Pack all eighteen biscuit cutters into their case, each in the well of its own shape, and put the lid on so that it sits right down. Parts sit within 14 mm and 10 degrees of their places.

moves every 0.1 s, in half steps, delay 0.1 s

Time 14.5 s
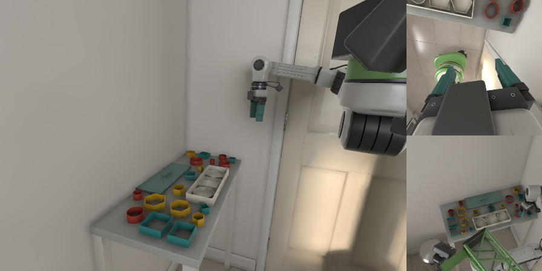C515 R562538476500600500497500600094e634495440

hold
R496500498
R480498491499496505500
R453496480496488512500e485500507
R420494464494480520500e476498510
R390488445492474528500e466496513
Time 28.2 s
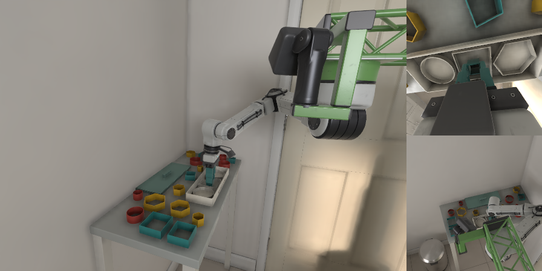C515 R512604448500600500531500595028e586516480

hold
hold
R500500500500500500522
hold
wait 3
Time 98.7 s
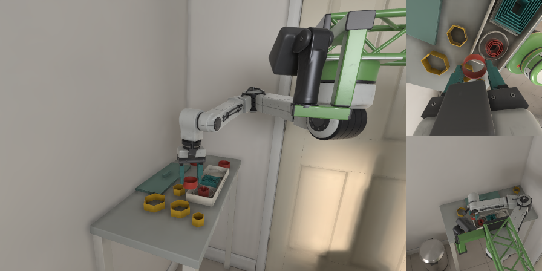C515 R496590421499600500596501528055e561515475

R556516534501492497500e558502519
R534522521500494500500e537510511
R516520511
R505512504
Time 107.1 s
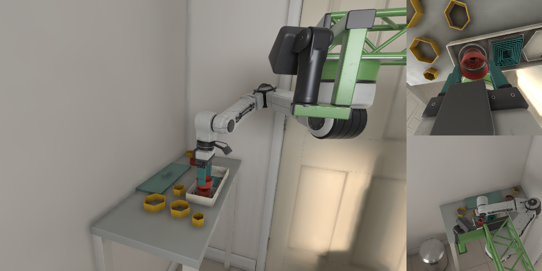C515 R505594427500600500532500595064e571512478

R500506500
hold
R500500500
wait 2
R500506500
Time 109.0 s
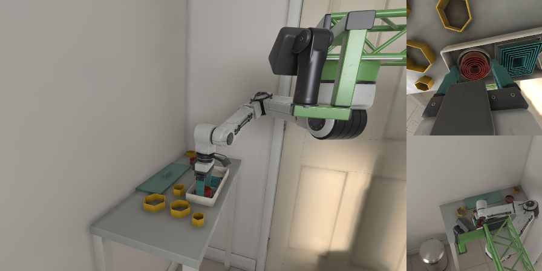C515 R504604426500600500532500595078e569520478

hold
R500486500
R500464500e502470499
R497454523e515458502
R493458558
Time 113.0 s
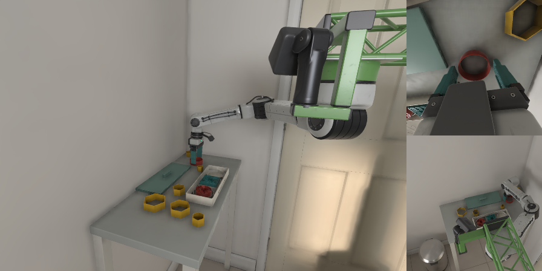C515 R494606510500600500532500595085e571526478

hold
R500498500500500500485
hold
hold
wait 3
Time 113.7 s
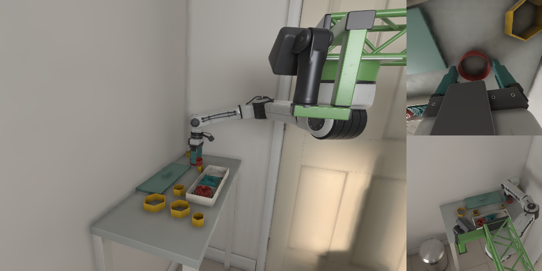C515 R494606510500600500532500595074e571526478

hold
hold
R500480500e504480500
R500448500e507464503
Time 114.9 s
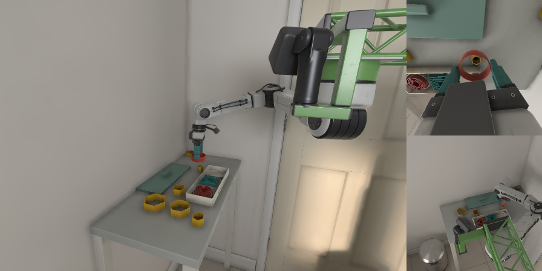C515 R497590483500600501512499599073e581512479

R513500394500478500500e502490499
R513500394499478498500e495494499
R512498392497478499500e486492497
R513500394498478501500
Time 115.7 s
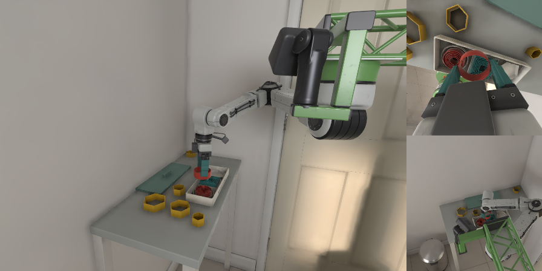C515 R503590436500600500478500598073e574509478

R507516435498482501500
R506522459500486500500
R502520480500492500500
R501514495
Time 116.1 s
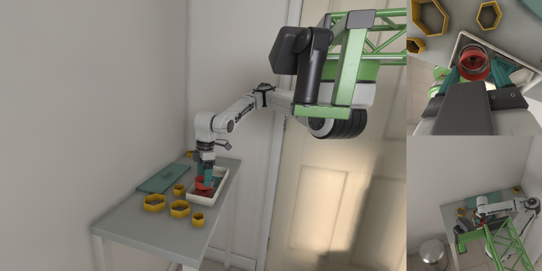C515 R504594426500600500468500595073e570511477

R500506500
R500502500
hold
hold
R500506500
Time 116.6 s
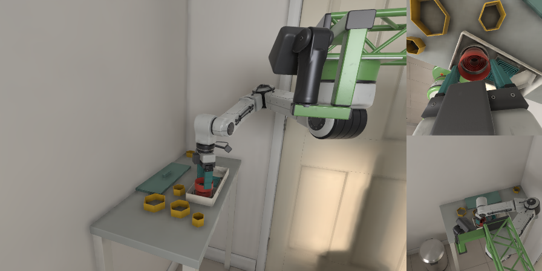C515 R504595426500600500468500595073e569512477

R500518500500498500500
R500534500
R500544500
R500536500
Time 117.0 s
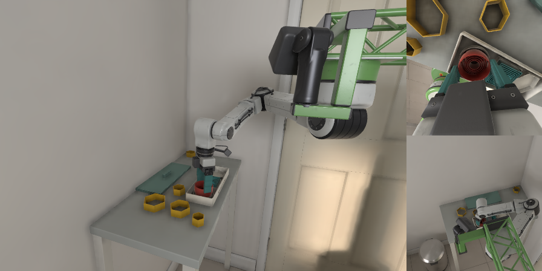C515 R504602426500600500467500594073e568517477

R502520499
hold
R502502499
hold
hold
R502502499500500500505
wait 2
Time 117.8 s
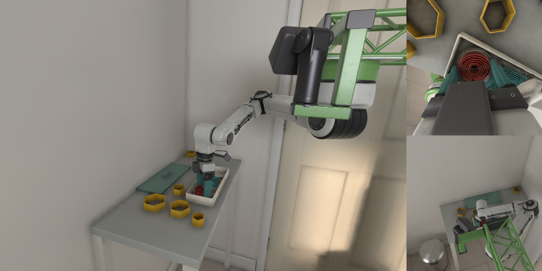C515 R504604426500600500467500594073e568519477

hold
R500486500
R500464500
R498452520500504500500e512460500
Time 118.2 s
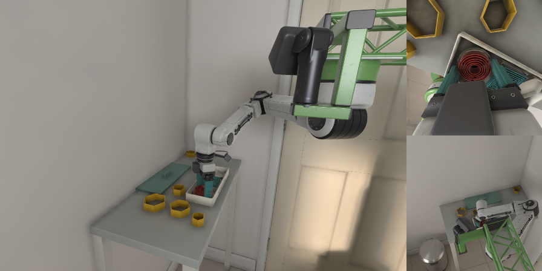C515 R504604426500600500467500594078e568519477

R495458554500510500500e531460505
R494472583500516500500e545474508
R493486593500520500500e545488508
R493494597500522500500e539496507
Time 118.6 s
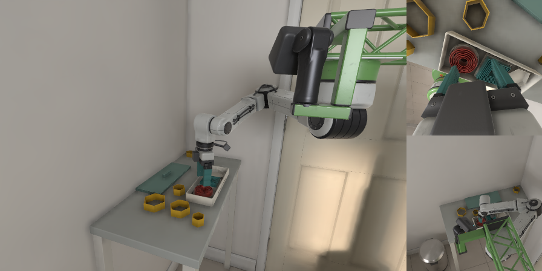C515 R504595436500600500473500596078e574512478

R493498597500522500500e531498505
R494500599500522500500e525500503
R493500597500522500500e520500502
R493498597500524500500
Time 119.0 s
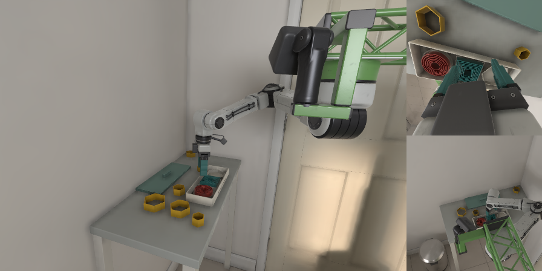C515 R502595456500600500489500599078e581511480

R492500598503522501500
R493504593502522499500
R495510585500522500500
R496514563500520500500e496508500
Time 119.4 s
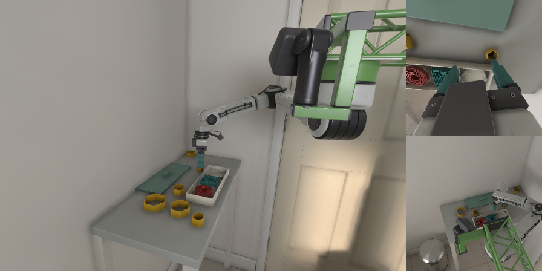C515 R501595478500600500507500600078e583514480

R499520540503514501500e496508500
R498518520503508501500
R500514507
R498506501500502500500
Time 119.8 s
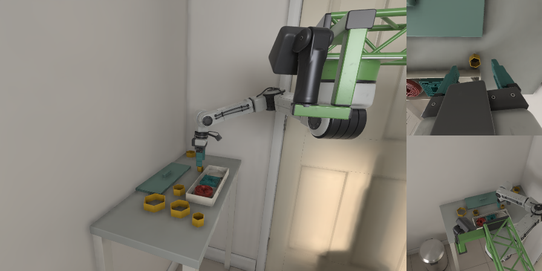C515 R500599486500600500516500599078e583516480

hold
hold
hold
R500516500500500500462
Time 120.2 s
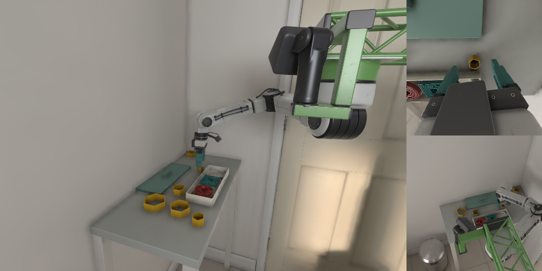C515 R500600486500600500517500599078e582516480

R500532500
R500532500
R500518500
hold
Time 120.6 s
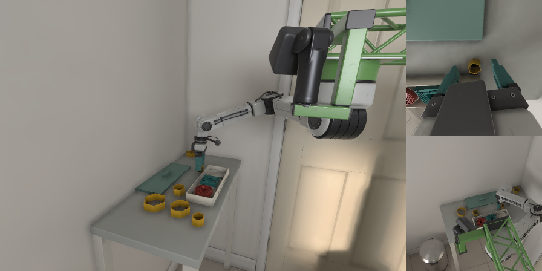C515 R500605486500600500517500599077e582520480

R500502500
hold
hold
hold
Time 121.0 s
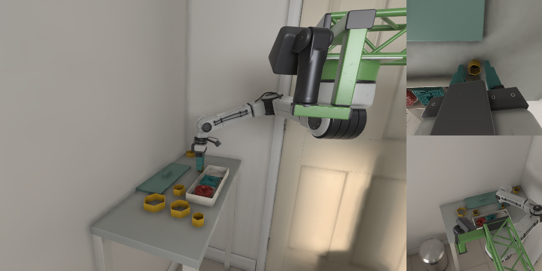C515 R500606486500600500517500599041e582520480

hold
hold
R502498499500498500485
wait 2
R500500500
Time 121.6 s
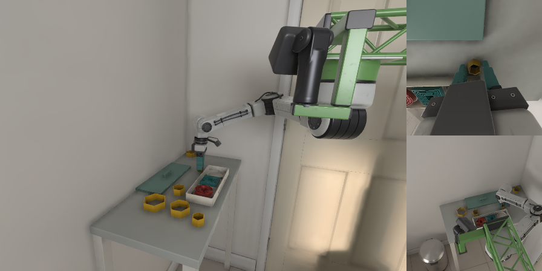C515 R500606486500600500516500599037e582520480

hold
hold
R500482500
R500448500e502464499
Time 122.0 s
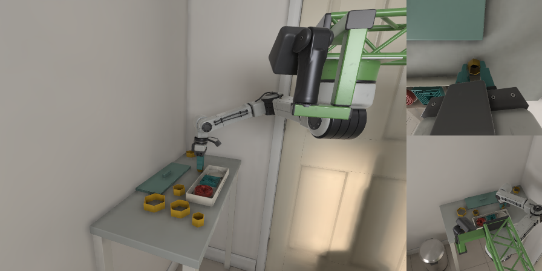C515 R500606486500600500516500599028e582520480

R509426492500496500500
R525428476500486500500
R546450460500478500500
R558474449500472500500e558470500
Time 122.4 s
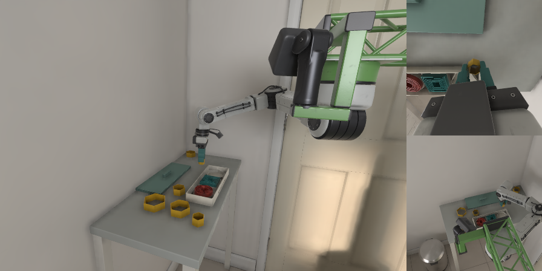C515 R502593484500600500512500599028e585512480

R562494444500470500500e556482499
R561508447500468500500e553494498
R550518458499472498500e537502499
R529522475499478498500
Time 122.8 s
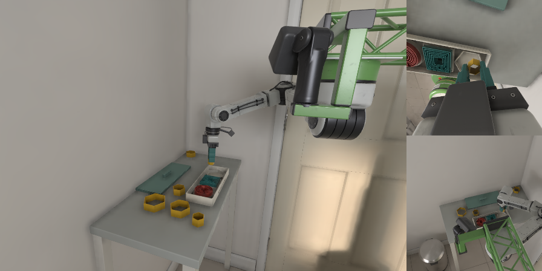C515 R515591473500600501491499600028e597508480

R513522487497488499500
R504514495498494501500
R501506497
hold
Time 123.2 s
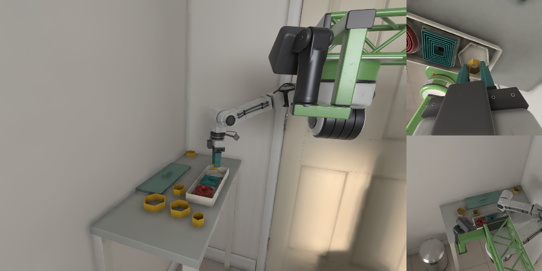C515 R519595470500600500480500598028e600510480

hold
hold
R500508500
R500518500
R500534500
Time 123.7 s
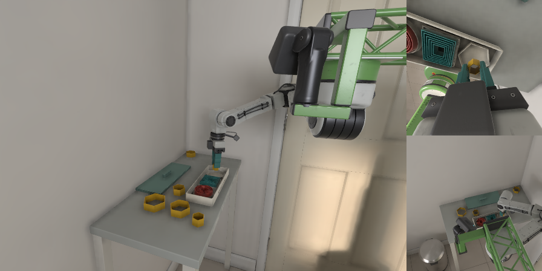C515 R519596469500600500480500598028e600511480

R500544500
R500536500
R500520500
hold
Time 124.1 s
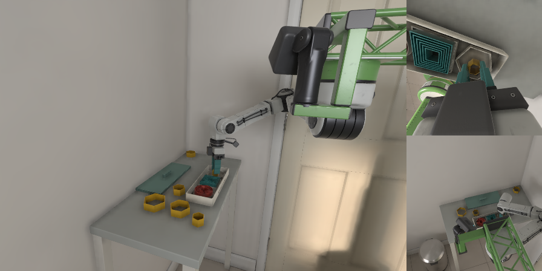C515 R519604470500600500480500598028e599517481

R502502499
hold
hold
R502502499500500500522
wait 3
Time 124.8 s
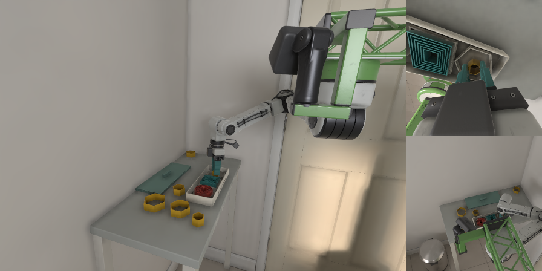C515 R519604469499600500480500598028e599517481

hold
R500500500
hold
hold
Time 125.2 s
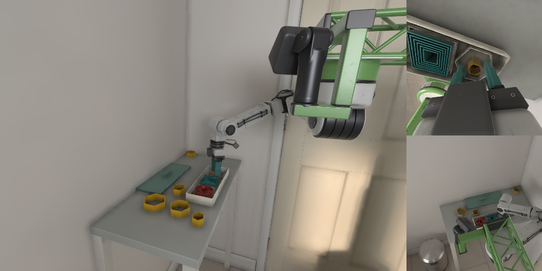C515 R519604469500600500480500598050e599517481

R500486500
R500464500e501466497
R496454481e493462497
R487458444500496500500
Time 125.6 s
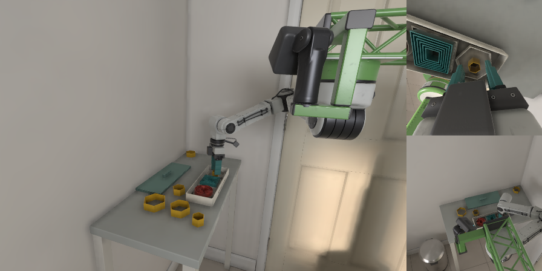C515 R519600469500600500480500598050e599512480

R481472414499492498500
R479486403500490500500
R479496400500490500500e446500500
R478498399500490500500e438502498
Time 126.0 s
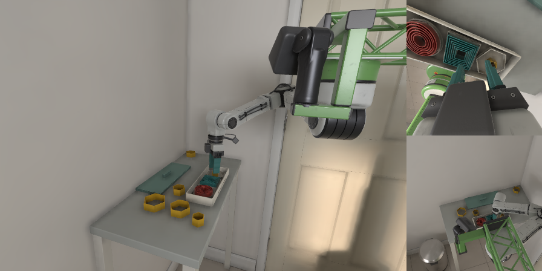C515 R515595454500600500475500597050e594511480

R477500400500490500500e429504494
R477500397500490500500
R478500399499492498500
R478500399499492498500
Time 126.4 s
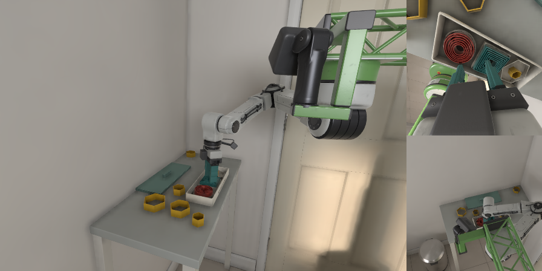C515 R510595431500600501468499595050e575512479

R477500400498490501500e414512477
R477498400498490501500e410506470
R478500399500490500500
R478500399500490500500
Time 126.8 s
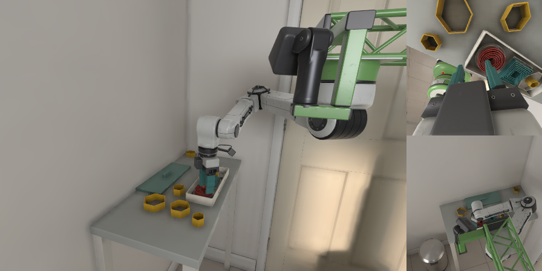C515 R505595410500600500462500592050e556515473

R480504405500490500500
R482508415500490500500
R487516436498492501500
R491520461498494501500
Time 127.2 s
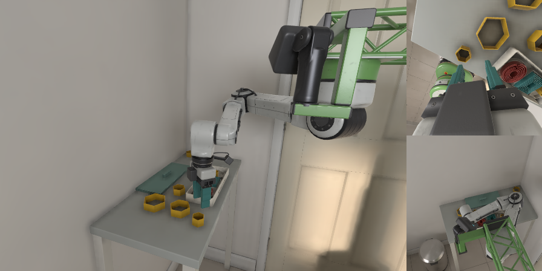C515 R502596392500600501456499590050e542518465

R494518483e483510487
R498512492500498500500
R501506497
R500502500
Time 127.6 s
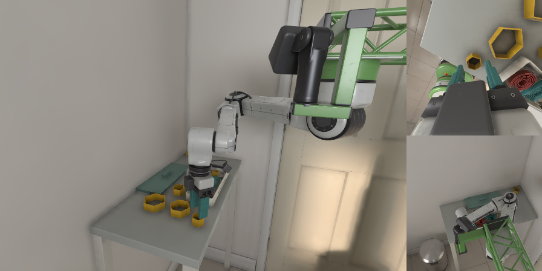C515 R500599387500600500453500588050e537521462

hold
hold
hold
R500518500
R500532500
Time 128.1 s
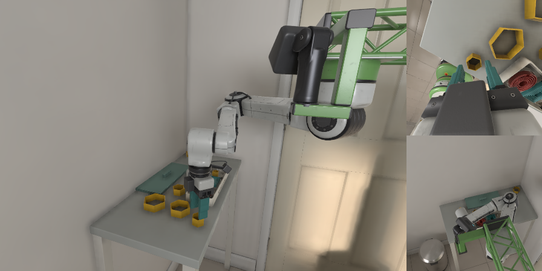C515 R500600387500600500453500588050e537521462

R502530499
R500516500
R500508500
hold
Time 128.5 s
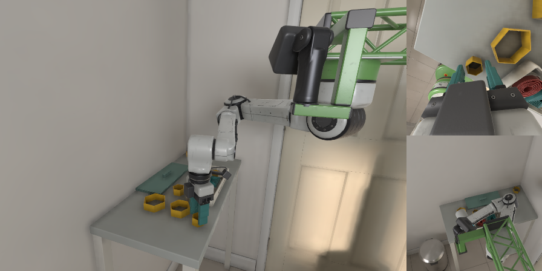C515 R500605387500600500453500588050e537525462

hold
hold
R500500500500502500484
hold
R500498500500500500500
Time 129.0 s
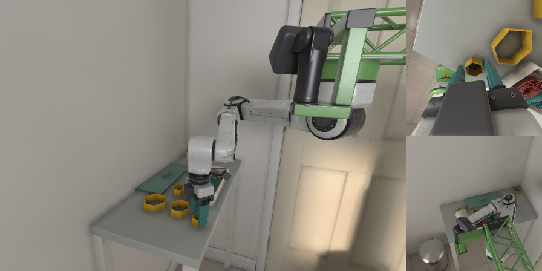C515 R500606387500600500454500589050e537525462

hold
hold
hold
R500482500
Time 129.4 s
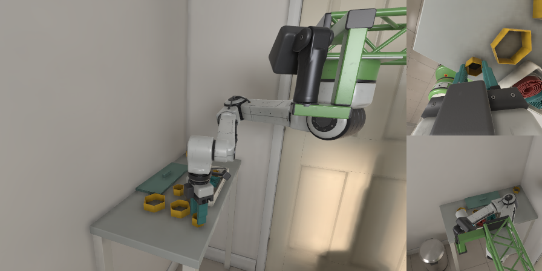C515 R500606387500600500453500588037e537525462

R500448500
R505428516500502500500
R512430547500504500500e545440529
R518450576500506500500e575450546
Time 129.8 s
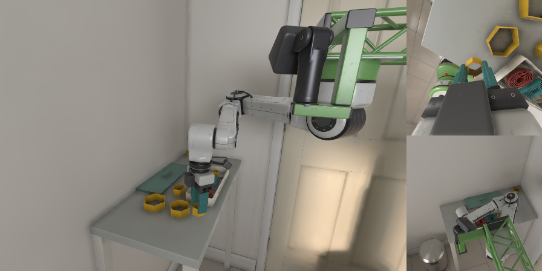C515 R501595389500600500454500589037e538520463

R521472593500508500500e591466550
R523490600500510500500e596484547
R523498603500510500500e598488542
R524500605500510500500
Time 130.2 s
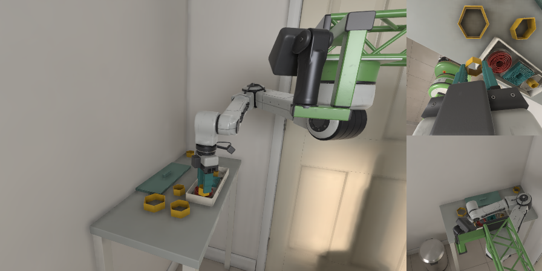C515 R505590409499600500460500591037e556512472

R524500605502510499500
R523500603502510499500
R523500603500508500500e583488513
R523500603500510500500
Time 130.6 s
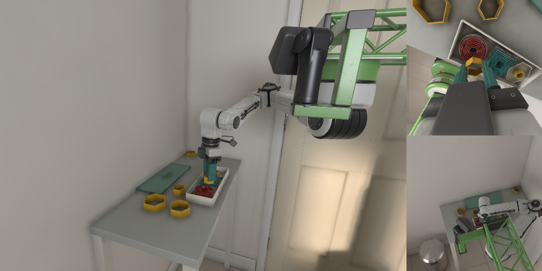C515 R510590430500600500466500594037e576511479

R524498605502510499500
R524500602502510499500
R525500604500510500500e561496500
R521504597500510500500e551498499
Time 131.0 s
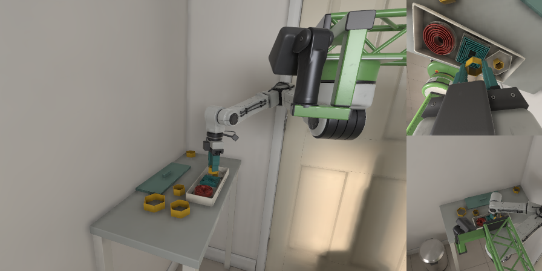C515 R515590452500600500473500596037e591509480

R518510585500508500500e537502499
R514516562502508499500
R509520539
R504520519501504502500
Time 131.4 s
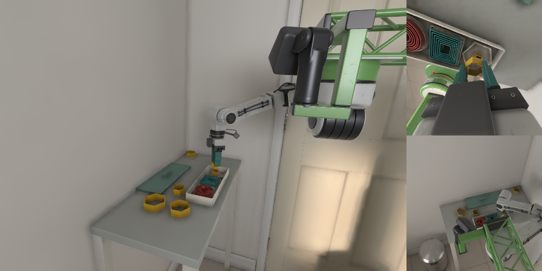C515 R518593468501600500479500598037e600510480

R502514508
R501506502
hold
hold
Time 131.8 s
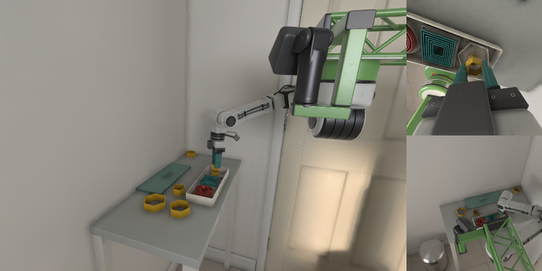C515 R519595470500600500480500598037e601512480

hold
R500506500
R500516500
R500534500
R500546500
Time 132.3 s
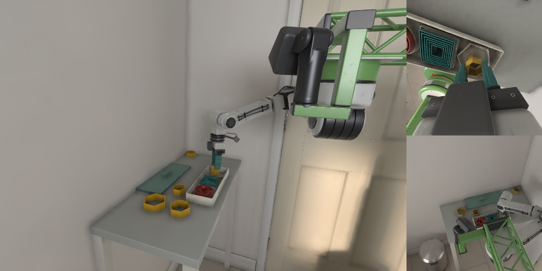C515 R519599470500600500480500598037e601515480

R500538500
R500520500
R500506500
hold
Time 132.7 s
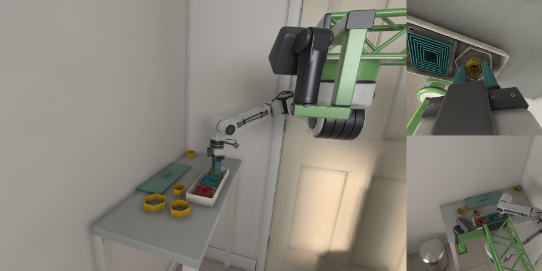C515 R519604470500600500480500598037e600518481

hold
R500502500500500500522
hold
hold
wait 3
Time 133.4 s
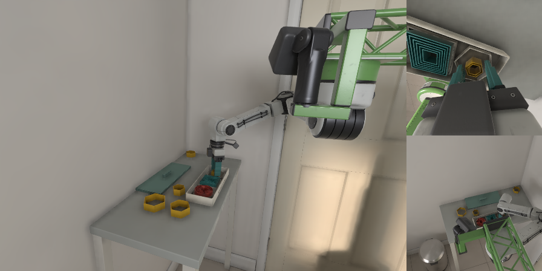C515 R519605470500600500480500598053e600519481

hold
hold
R502486499
R502464499e503470498
R483452484500504500500e483466499
